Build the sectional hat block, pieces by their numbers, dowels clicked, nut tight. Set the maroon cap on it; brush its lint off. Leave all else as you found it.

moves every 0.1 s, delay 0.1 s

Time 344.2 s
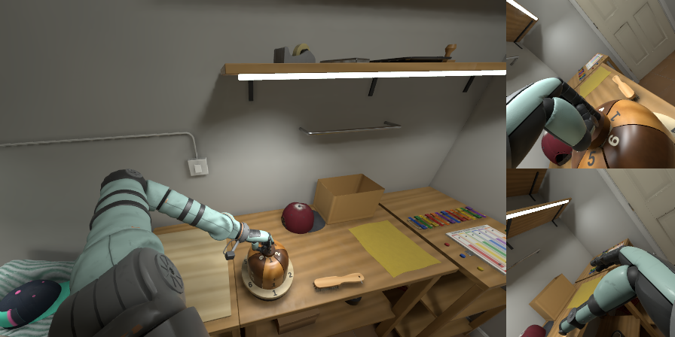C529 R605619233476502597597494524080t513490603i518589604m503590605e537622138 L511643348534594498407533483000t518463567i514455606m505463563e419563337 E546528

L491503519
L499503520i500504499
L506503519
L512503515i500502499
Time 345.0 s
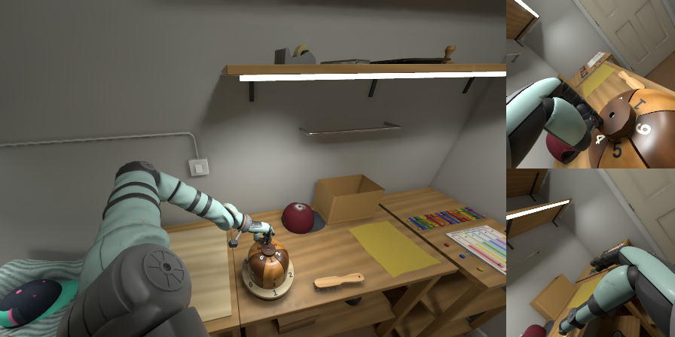C529 R605619233476502597597494524080t513490603i518589604m503590605e538622139 L514643358534594497407533483000t518463567i516467602m505463563e427561342 E546528

L508505484i499495502
L500505482i498493503
L492505483i498490504
L487505487i498490503
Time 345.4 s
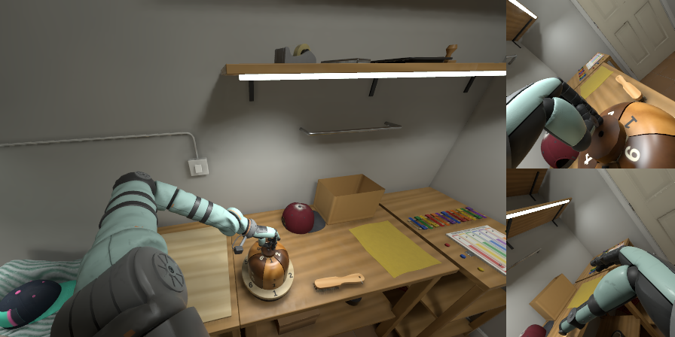C529 R605619233476502597597494525080t513490603i518589604m503590605e538622138 L517643351533594497407533483000t518463567i515465602m505463563e423568339 E546528

L484505492i498493502
L483504500i499497501
L484503507
L487503514i499501500
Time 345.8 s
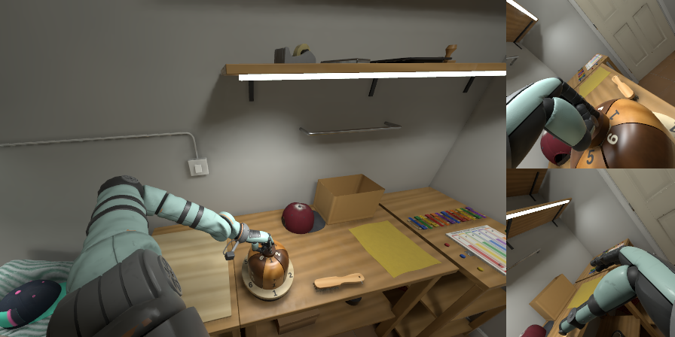C529 R605619233476502597597494524080t513490603i518589604m503590605e538622138 L511644348534594497407533483000t518463567i513452607m505463563e418566336 E546528

L491503518i500504499
L499503520i500506499
L505502522i500507498
L509503522i499506498
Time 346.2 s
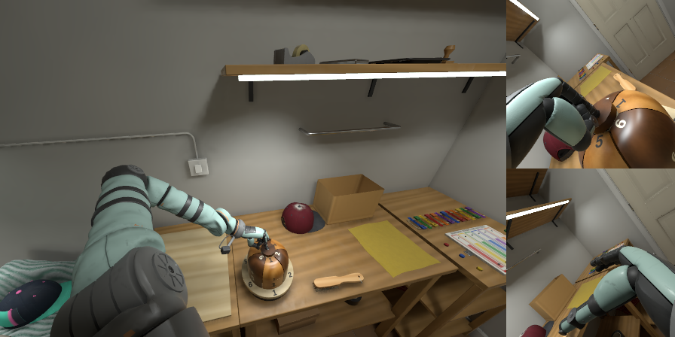C529 R605620233476502597597494524080t513490603i518589604m503590605e537622139 L508644353535594496407534484000t518463567i515453607m505463563e421561340 E546528

L513504522i499504499
L515504516i499503499
L514505508
L511504500i498493504
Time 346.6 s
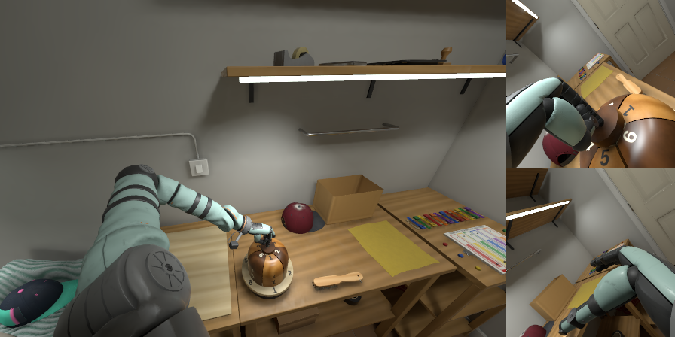C529 R605620234476502597597493524080t513490603i518589604m503590605e538622141 L515644357534594496407533483000t518463567i517472599m505463563e426563344 E546528

L508502494i497489506
L503502487i497487507
L498502481i496486507
L495502480i496486506
